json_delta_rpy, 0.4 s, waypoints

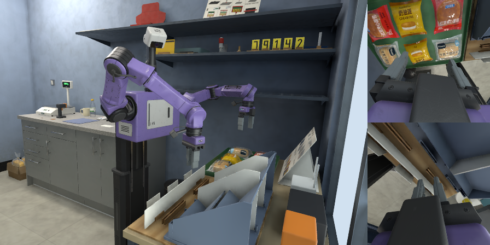R 448 -138 1031, 0 0 -100, 95 -32 1, 24. L 440 400 1112, -1 0 -100, -17 -99 0, 94. Base. Camera 964 -866 1359, -61 78 -17, 78 62 3

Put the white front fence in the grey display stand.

{"right": {"position": {"x": -69.1, "y": 20.0, "z": -78.7}, "rotation": {"roll": -0.1, "pitch": 0.3, "yaw": 28.5}}, "left": {"position": {"x": 0.3, "y": -0.1, "z": -0.3}, "rotation": {"roll": 0.1, "pitch": 0.0, "yaw": 0.1}}, "base": {"forward": 0.1, "left": 0.0, "turn_left": 0.0}}
